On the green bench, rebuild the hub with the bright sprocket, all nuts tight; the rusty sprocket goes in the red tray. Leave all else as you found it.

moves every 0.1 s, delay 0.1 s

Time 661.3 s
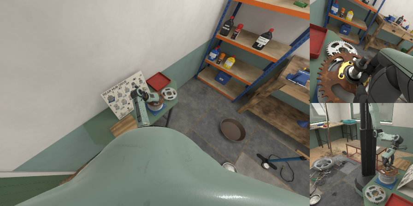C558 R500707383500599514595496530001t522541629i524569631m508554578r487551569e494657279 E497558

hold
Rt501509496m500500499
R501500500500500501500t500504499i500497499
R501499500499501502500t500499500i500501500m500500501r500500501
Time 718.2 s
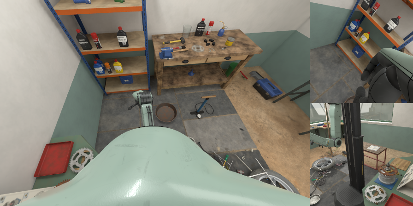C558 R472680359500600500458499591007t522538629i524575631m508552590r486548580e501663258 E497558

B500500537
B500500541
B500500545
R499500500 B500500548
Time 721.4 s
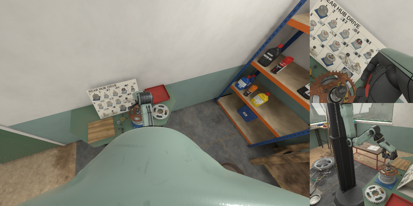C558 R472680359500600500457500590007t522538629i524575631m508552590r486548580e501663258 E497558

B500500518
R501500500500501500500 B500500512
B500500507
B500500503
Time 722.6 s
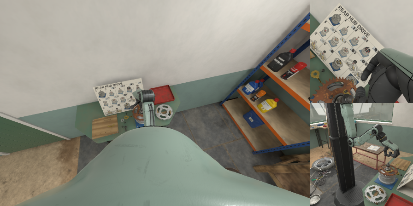C558 R474679361500600501445499584007t522538629i524575631m508552590r486548580e501662263 E497558

R508513512500478500500
R509515513500476500500
R509517514499475500500
R508519514500475500500
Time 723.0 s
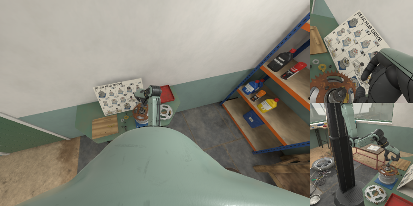C558 R478686367500600500419500559007t522538629i524575631m508552590r486548580e504660273 E497558

R505520510500477500500
R503520504500479500500
R500518499500482500500
R499516496500486500500
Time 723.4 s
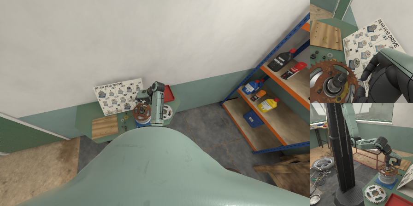C558 R479695369500600500405500530007t522538629i524575631m508552590r486548580e505657282 E497558

R498517495500489500500
R498517496500493500500
R499513498500497500500
R500508500
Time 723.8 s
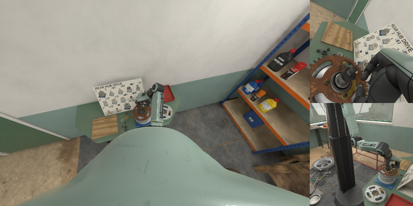C558 R478702368500600500402500518007t522538629i524575631m508552590r486548580e505656283 E497558

hold
hold
hold
hold
Re500504500
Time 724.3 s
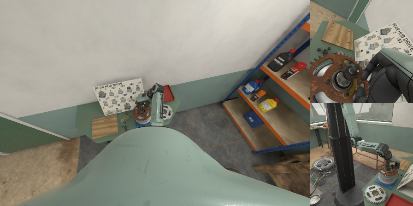C558 R478703368500600500402500519007t522538629i524575631m508552590r486548580e505656283 E497558

Re500508501
R500499500e500511502
Re500513503
R500499500500499500500e500516503
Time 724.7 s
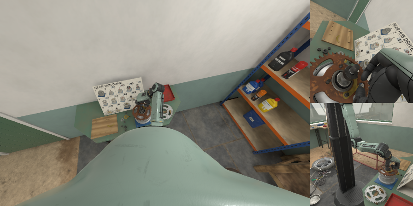C558 R478699368500600500402500519007t522538629i524575631m508552590r486548580e505657283 E497558

Re500517504
R500499500500500500500e500517504
Re500517505
Re500516505
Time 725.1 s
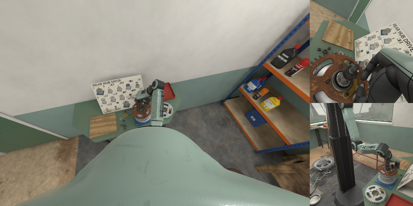C558 R478690368500600500402500518007t522538629i524575631m508552590r486548580e505656285 E497558

R500500500e500514505
R500501500e500512504
Re500509504
hold
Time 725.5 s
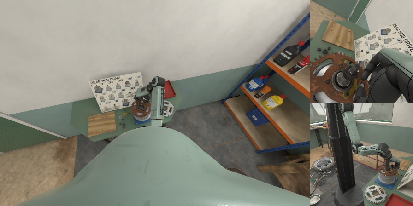C558 R478684368500600500402500518007t522538629i524575631m508552590r486548580e505655286 E497558

hold
hold
hold
R500505500
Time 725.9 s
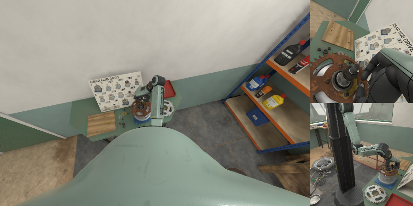C558 R478683368500600500402500518007t522538629i524575631m508552590r486548580e505654287 E497558

R499508500500501500500
R499509500
R500508499500501500500
R500506500
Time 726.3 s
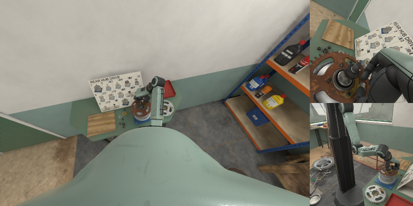C558 R478686368500600500402500519007t522538629i524575631m508552590r486548580e505655285 E497558

R500505500
hold
hold
hold
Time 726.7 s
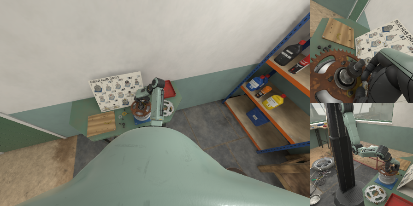C558 R478688368500600500402500520007t522538629i524575631m508552590r486548580e505655285 E497558

Rt500503500i500497500
Rt500504500i500495500
Rt500504500
Rt500503500i500495500
Rt500498500i500495500
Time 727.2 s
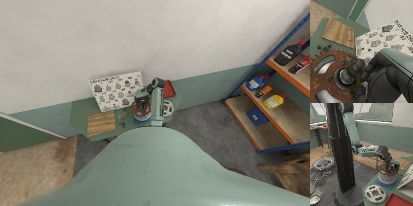C558 R478688368500600500402500520001t522541629i524570631m508552590r486548580e505655285 E497558

Ri500495500
Rt500501499i500499499
Rt501505498i501499498m500500497r500501498
R500499500m500499496r500500496
